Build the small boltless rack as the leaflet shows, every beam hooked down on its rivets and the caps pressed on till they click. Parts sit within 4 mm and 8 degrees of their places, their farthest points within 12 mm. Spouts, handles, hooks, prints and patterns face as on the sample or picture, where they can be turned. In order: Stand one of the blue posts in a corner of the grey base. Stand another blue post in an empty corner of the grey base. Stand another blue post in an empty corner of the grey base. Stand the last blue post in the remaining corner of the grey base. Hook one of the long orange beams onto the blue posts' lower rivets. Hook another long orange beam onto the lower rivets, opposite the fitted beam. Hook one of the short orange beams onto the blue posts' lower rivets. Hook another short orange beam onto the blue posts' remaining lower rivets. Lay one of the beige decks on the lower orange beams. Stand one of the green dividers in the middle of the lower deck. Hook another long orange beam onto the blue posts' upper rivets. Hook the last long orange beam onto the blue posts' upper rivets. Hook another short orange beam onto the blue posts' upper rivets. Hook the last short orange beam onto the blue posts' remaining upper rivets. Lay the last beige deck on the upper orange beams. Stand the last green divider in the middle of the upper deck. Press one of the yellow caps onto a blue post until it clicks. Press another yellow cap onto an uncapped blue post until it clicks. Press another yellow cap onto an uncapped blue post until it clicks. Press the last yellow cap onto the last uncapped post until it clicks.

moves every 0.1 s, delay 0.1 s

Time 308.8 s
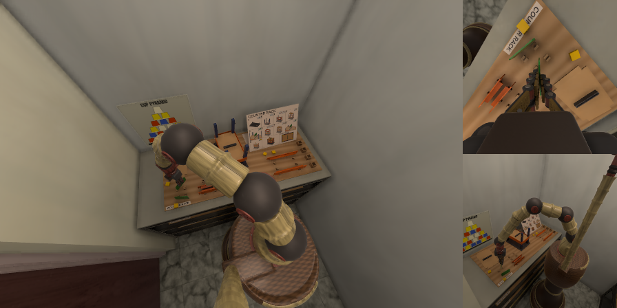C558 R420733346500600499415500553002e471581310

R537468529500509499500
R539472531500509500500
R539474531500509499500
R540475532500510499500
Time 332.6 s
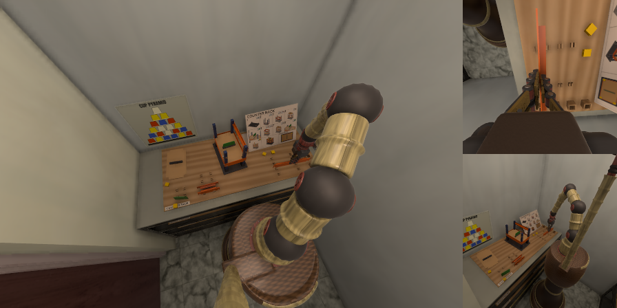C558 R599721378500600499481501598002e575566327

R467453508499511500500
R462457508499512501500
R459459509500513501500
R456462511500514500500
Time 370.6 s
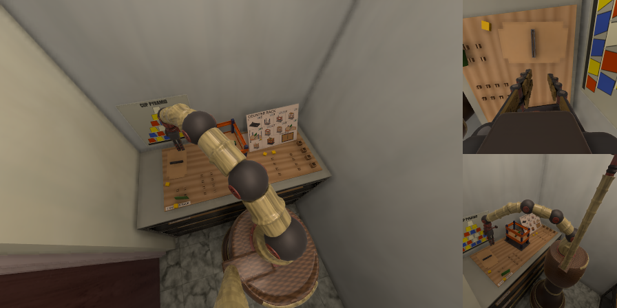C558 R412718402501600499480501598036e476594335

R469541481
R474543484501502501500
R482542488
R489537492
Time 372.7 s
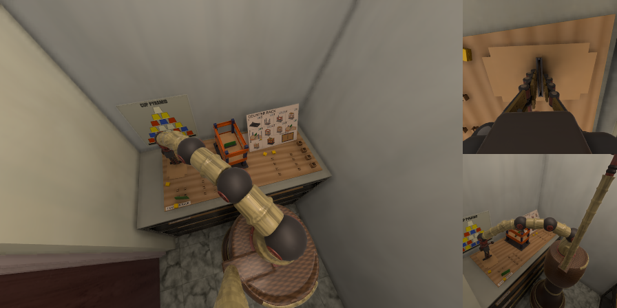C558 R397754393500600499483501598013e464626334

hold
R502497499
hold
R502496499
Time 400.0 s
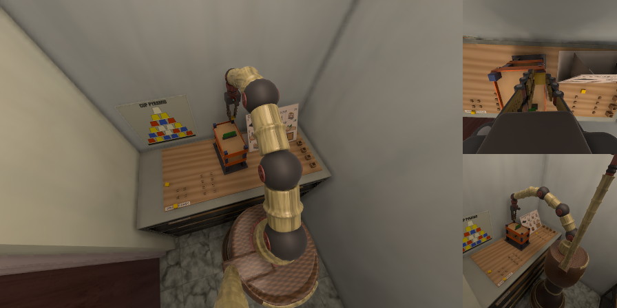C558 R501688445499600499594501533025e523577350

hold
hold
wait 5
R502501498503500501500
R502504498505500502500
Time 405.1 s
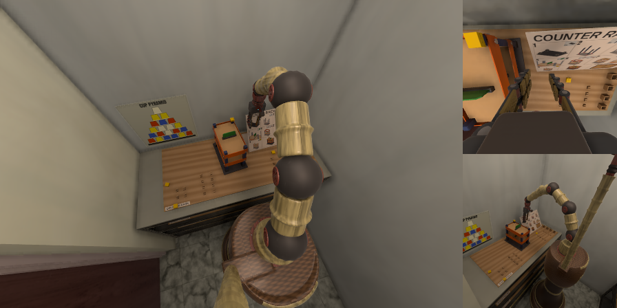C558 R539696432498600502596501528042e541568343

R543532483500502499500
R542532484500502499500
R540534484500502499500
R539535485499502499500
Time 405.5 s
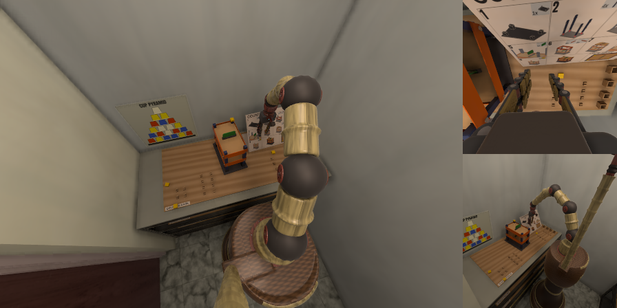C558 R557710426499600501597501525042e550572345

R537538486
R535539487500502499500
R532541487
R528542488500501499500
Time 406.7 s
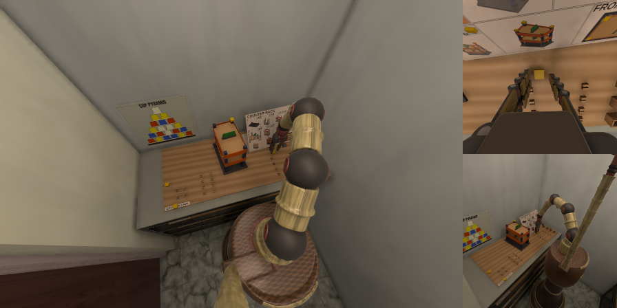C558 R583749417500600500598500521042e566596354

hold
R499499499
hold
R498499499
R497498499
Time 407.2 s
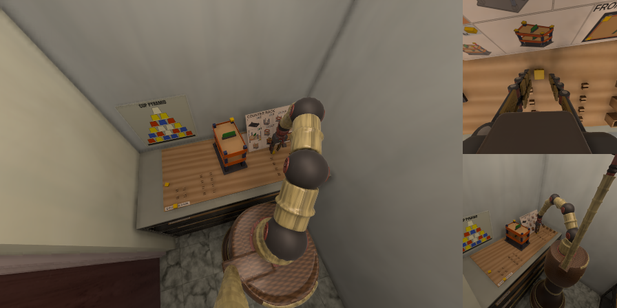C558 R583749417500600500598500521042e566597354

hold
hold
hold
R499504499500500501500
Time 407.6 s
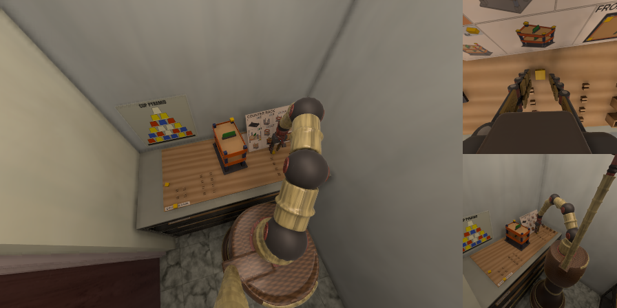C558 R582749417500600500598500521042e566597354

R499511499500500501460
R499514498500500501460
R499512498500500500460
R499506499
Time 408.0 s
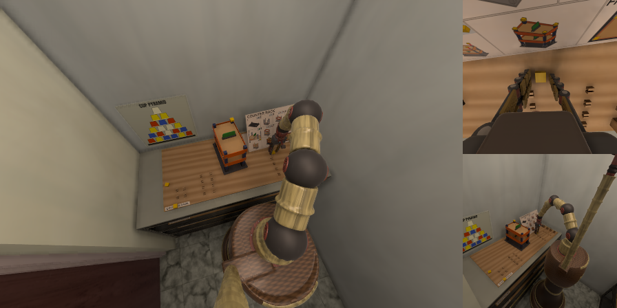C558 R582754417499600499598501521042e567600355

R499501499500500500460
hold
hold
hold
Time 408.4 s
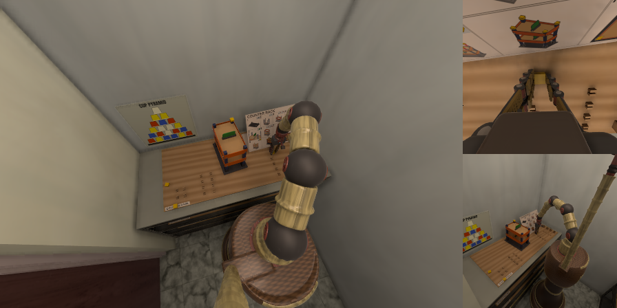C558 R582755417499600499598501521026e567602356

hold
hold
hold
hold
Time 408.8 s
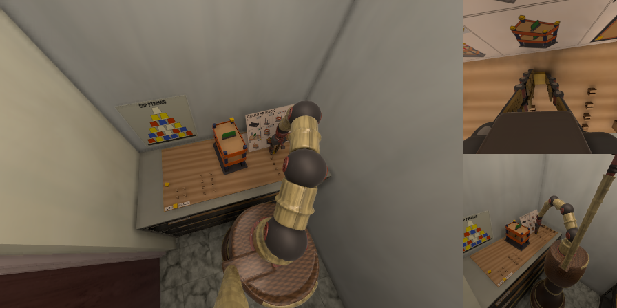C558 R582755417499600499598501521025e567602356

R500497498
hold
hold
hold
R499493499
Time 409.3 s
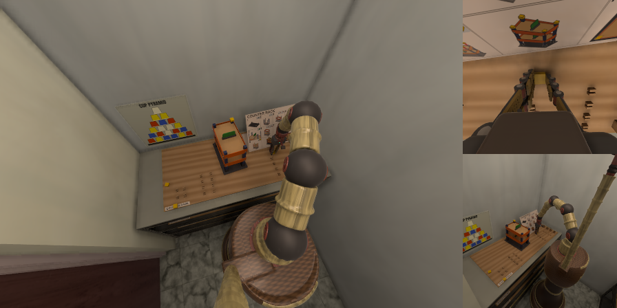C558 R582755417499600499598501521025e567601356

R500486499
R499475499
R498466497
R495455496
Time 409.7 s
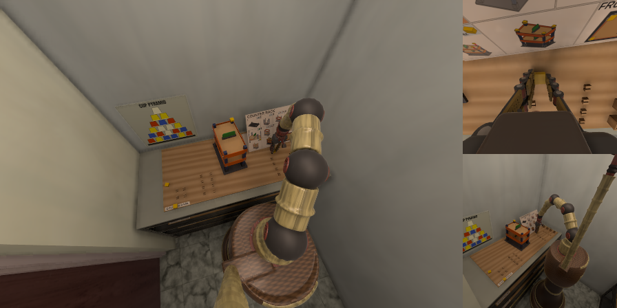C558 R582747417499600500598501521025e566594353

R491450494500499500500
R485448493
R481450490499499500500
R477452489499499500500
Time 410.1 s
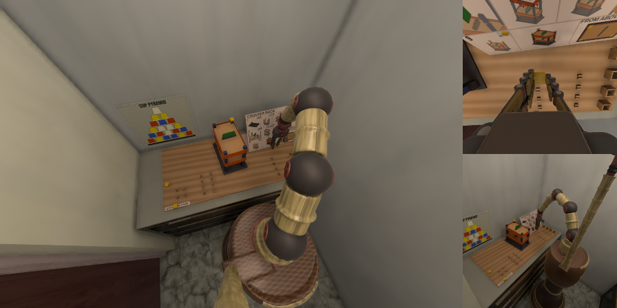C558 R578729415499600500598501522025e563582347

R473454487499498500500
R470456486
R467458484499498501500
R465461483499498501500
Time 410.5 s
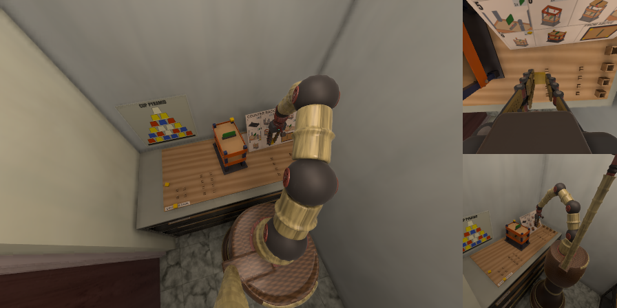C558 R565708409499600500597501524025e554564336

R463463483
R462465482499498500500
R461466481
R460467480500498501500
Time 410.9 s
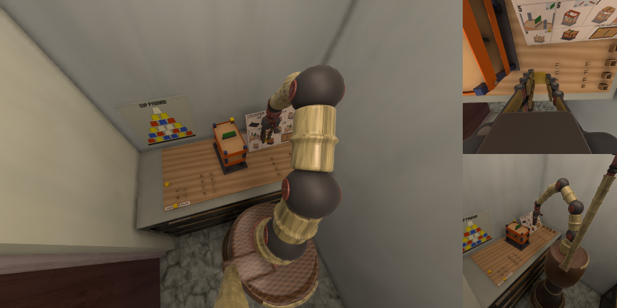C558 R552696403500600499596500527025e548555328

R458469480500497501500
R457471480499497501500
R457475480499498501500
R459483481499498501500
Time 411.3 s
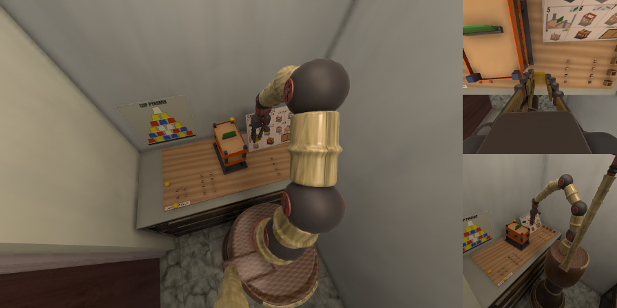C558 R535684396500600500595500530025e541547317

R463494483
R475507488500499501500
R486516494500499501500
R496517497
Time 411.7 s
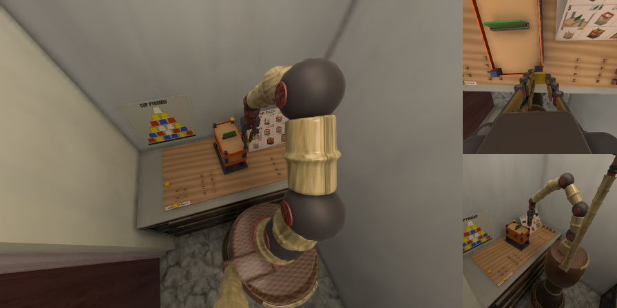C558 R523683390500600499595501532025e535544312

R500513499
hold
Re498501509
R501498498
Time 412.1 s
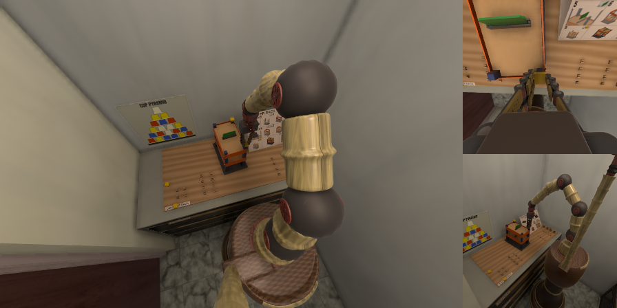C558 R522688389499600499595501532025e534546314

hold
hold
hold
hold
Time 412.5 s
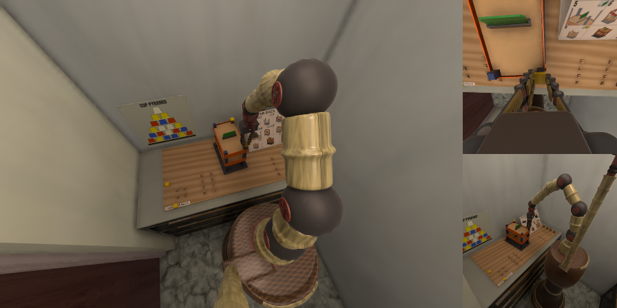C558 R522688389499600499595501532025e534546315

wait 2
R501502500
R501505500
R501507500
R501506500
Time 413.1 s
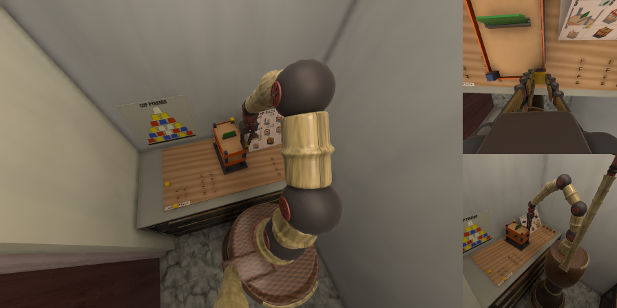C558 R522690390499600499595501532025e534547316

R501508499
R501509498
R501510499
R500512499
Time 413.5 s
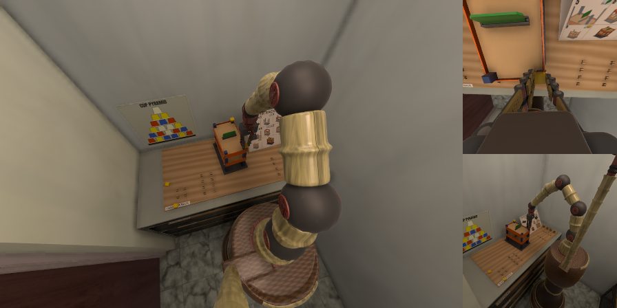C558 R522693390499600499595501532025e534548318

R500513499
R500512499
R500508499
R501503498
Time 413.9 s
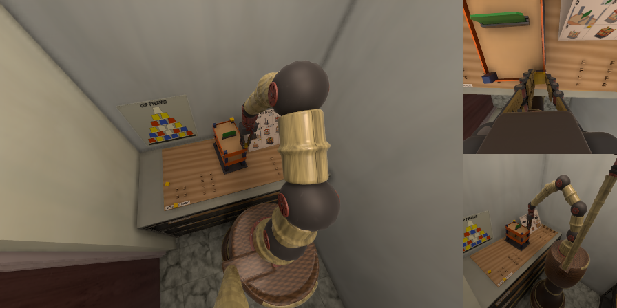C558 R521693392499600499595501532025e533549321

R501499498
R501494498
hold
R501494498
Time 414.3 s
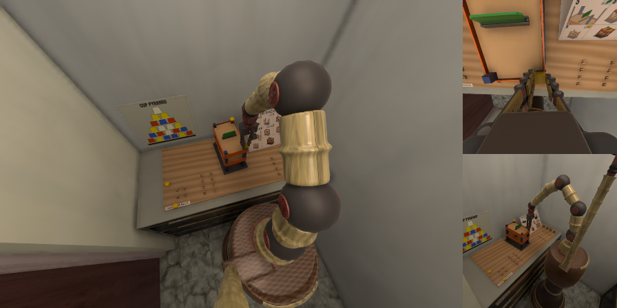C558 R522692390499600499595501532025e534548317

hold
hold
hold
hold
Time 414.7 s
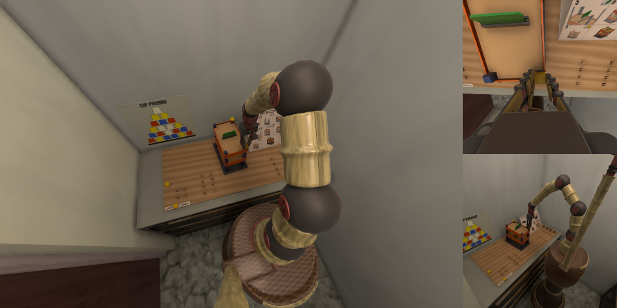C558 R522692389499600499595501532025e534547316

R501498499
R501499499500500500517
hold
R500498499
hold
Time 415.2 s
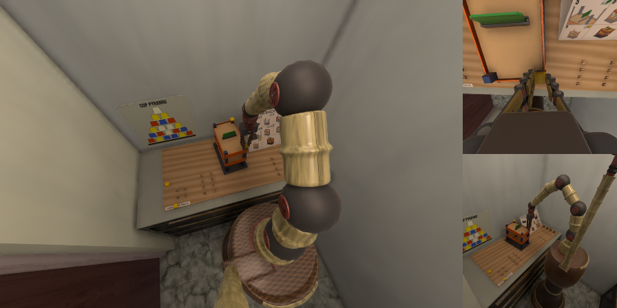C558 R522692389499600499595501532025e534548317

hold
hold
hold
hold
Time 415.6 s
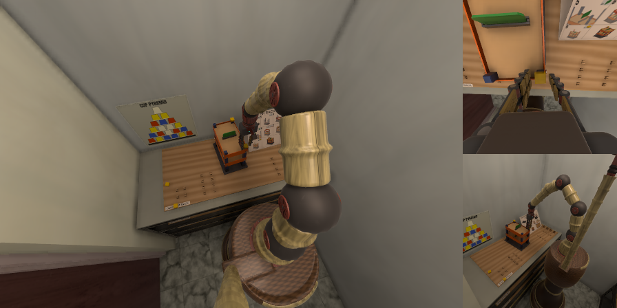C558 R522692390499600499595501532042e534548317

R501498499
R501493499
R501486499
R500475498
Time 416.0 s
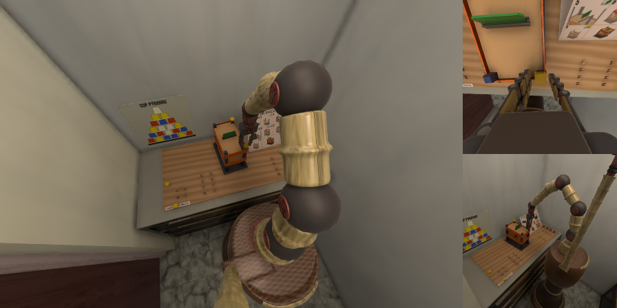C558 R522691390499600499595501532042e534547316

R496466496
R486465490
R475472481500501500500
R465486475500502500500
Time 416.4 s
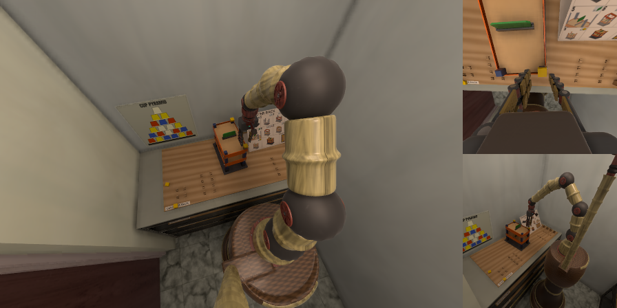C558 R518678387499600499595501532042e533541306

R459498472500502500500
R457511470499502500500
R457516471
R459521470499502501500
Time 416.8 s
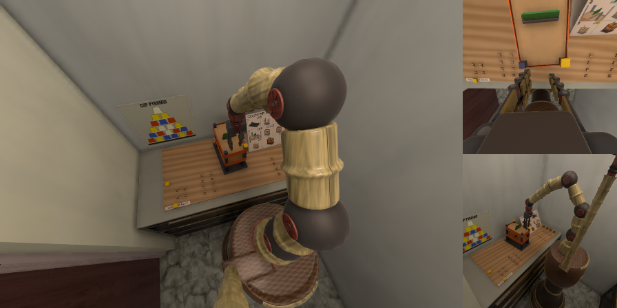C558 R503678378500600500595500530042e529540303

R460523471500502501500
R461525471500502501500
R462526471499502501500
R462527473499502501500
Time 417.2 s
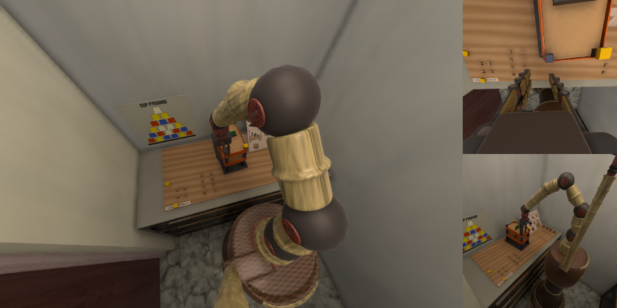C558 R486688366501600500596499527042e520542302

R463528474500502501500
R463529473
R463529473500502502500
R464530473
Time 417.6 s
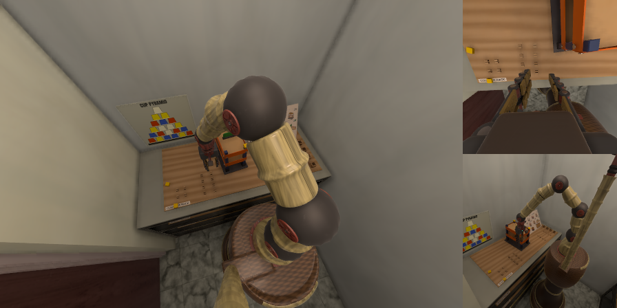C558 R468701354501600500597499524042e507549304

R464530474500502501500
R463529474500502501500
R463530473
R464530473500502501500
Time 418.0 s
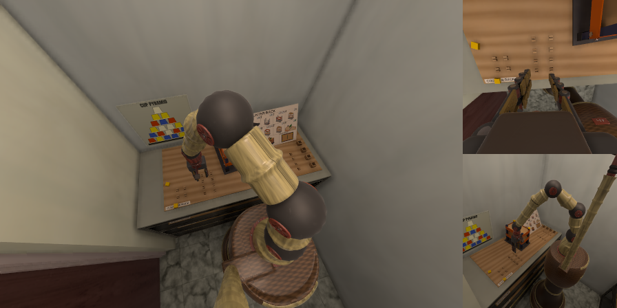C558 R453714343501600500598499522042e493557305

R464529474
R463529474500502501500
R463530474
R464530473500502502500
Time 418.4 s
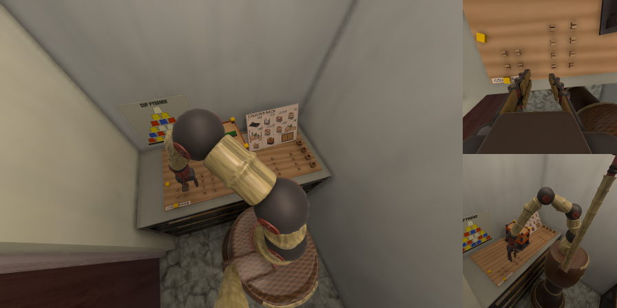C558 R439725334502600500598498519042e483565303

R464530473
R464529474500502501500
R464529475
R468526477499502501500
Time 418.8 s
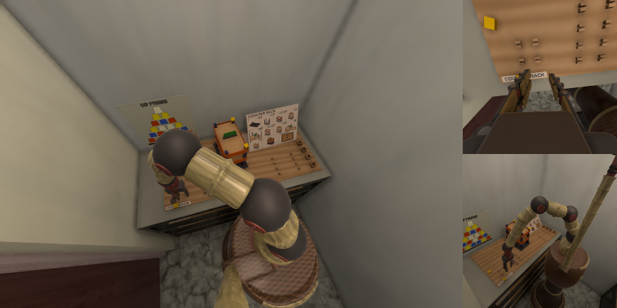C558 R424738323501600500599499517042e470576299

R474522480
R482514486
R489508491
R495503496
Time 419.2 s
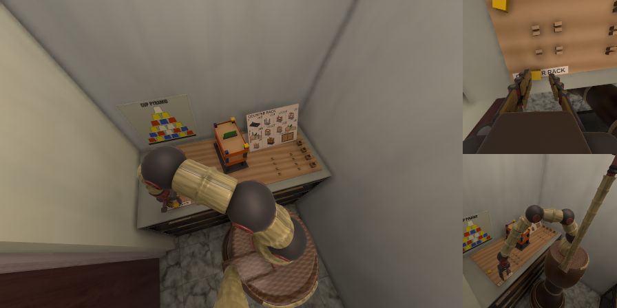C558 R413747315502600500599498515042e461586296

R499500499500501501500
R500498500
hold
hold
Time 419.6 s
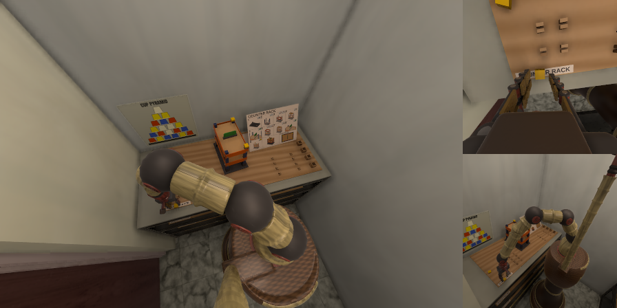C558 R411748314501600500599499514042e460588295

hold
hold
R503498500
hold
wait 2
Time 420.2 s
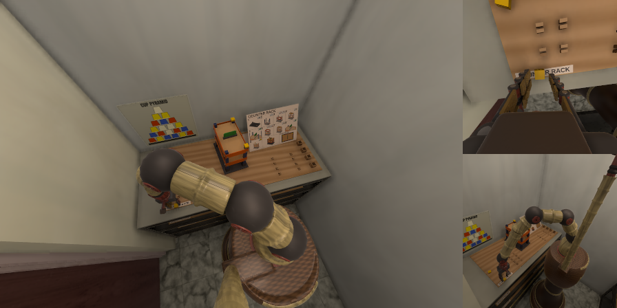C558 R412748314501600500599500514042e460587295

R502502499
R502506500
R502510500500499500500
R502511500501499500460
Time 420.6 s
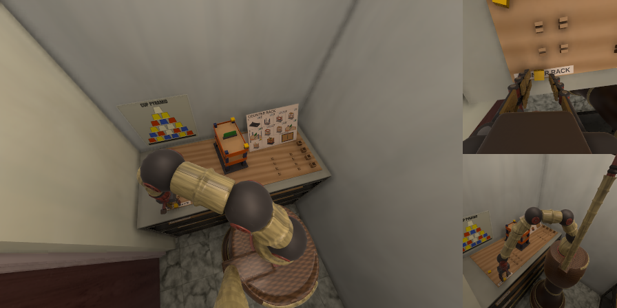C558 R412751315501600500599499515042e459590296

R502511499501500500460
R501507499500500501460
R501503499
R502500499500500500500
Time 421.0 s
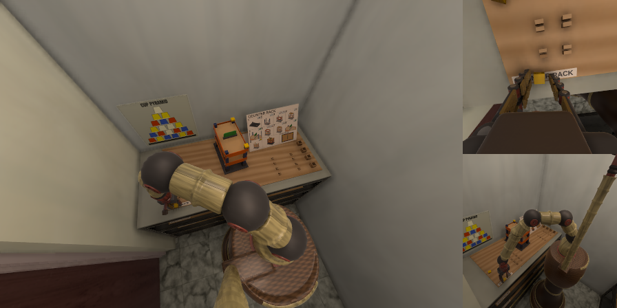C558 R412755315500600500599500515038e458593296

R502498499500500500462
R501498499500500500500
hold
hold
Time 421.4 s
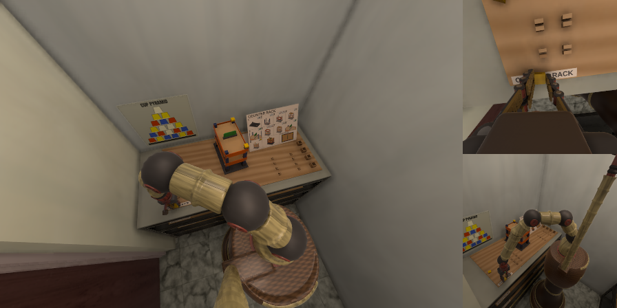C558 R412755314501600500599499515025e458593296

hold
hold
R502492500
R503485500
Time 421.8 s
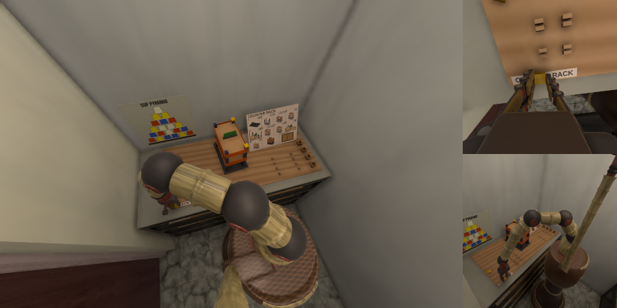C558 R412755314501600500599499515025e458593296

R504474502
R508466504
R515459511500499500500
R523457516500498500500
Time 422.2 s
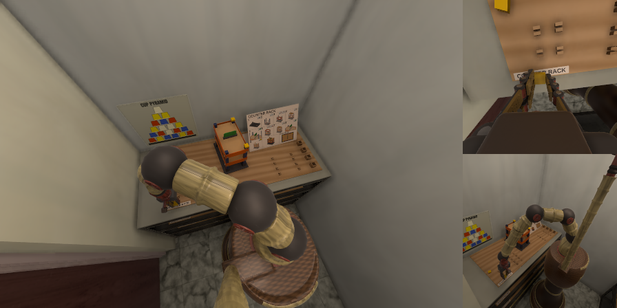C558 R414744316500600500599500515025e462585296

R528457521
R531459523500498499500
R532462525500498499500
R533463526500498499500
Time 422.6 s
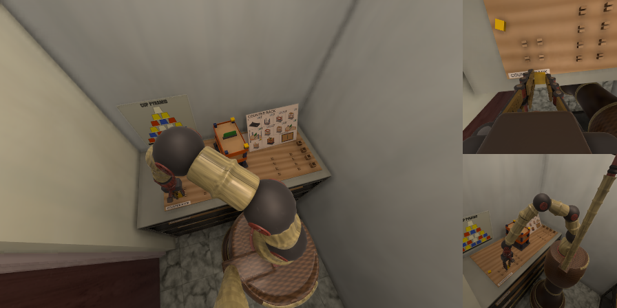C558 R427725326499600500598501519025e477567299

R534464526500498499500
R535465527500497499500
R536466527
R536467527500498499500
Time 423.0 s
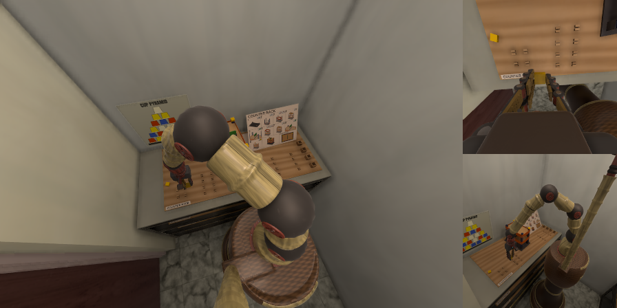C558 R439713336499600499598501521025e487559300

R536467528501497499500
R537468528501497499500
R537468528500497499500
R537469528500498499500
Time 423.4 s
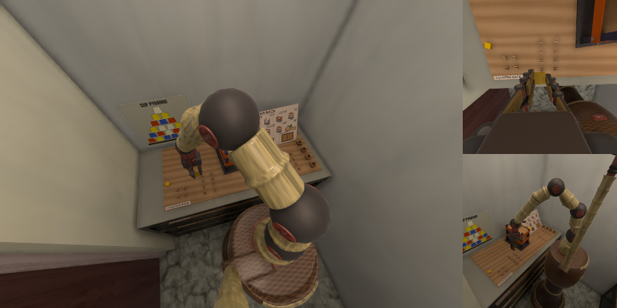C558 R455699349499600499597501525025e504549301

R537469529500498499500
R538471530501498499500
R539471530501497499500
R540473530500497499500
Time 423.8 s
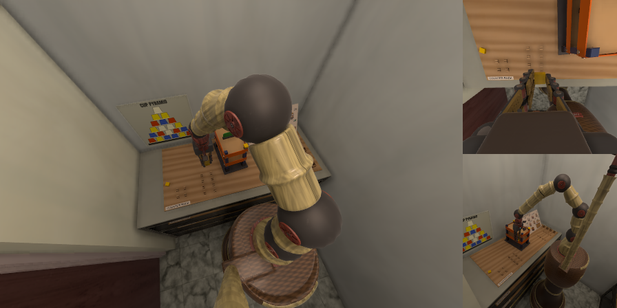C558 R468688359499600499596501528025e512544301

R540476531500497500500
R540481532500497500500
R539491530
R535501527501498499500
